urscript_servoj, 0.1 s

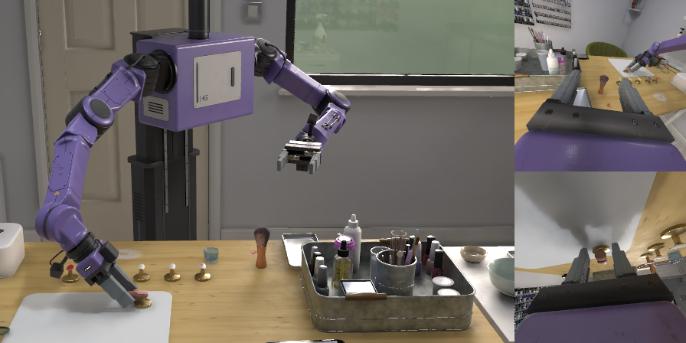R joints 70 67 62 30 151 79 50, 490 -641 778, 47 44 -77, -68 74 1, 42. L joints 52 34 102 106 3 7 52, 511 -105 949, 44 -89 -9, -90 -44 0, 72. Torso joints 729. Camera 1590 -1496 1483, -63 72 -30, 75 66 2
servoj([1.2156, 1.1679, 1.0799, 0.5317, 2.6406, 1.3785, 0.8723]) # right
rq_move(142) # right
servoj([0.9094, 0.5906, 1.7835, 1.8457, 0.0460, 0.1248, 0.9002]) # left
rq_move(59) # left
set_torso([0.729])

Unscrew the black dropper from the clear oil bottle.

servoj([1.2427, 1.1874, 1.0737, 0.5591, 2.6217, 1.3735, 0.8854]) # right
